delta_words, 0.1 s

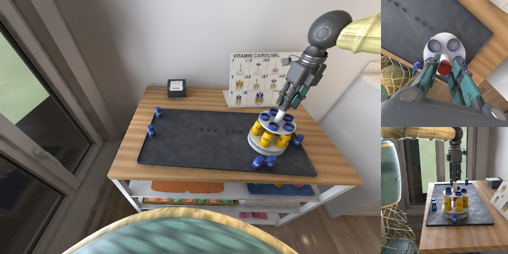R 363 336 460, 0 100 0, 98 0 21, 29. Camera 1371, 0 71 70, 100 0 0

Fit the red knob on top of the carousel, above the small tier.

R up 1 cw 24 close 9
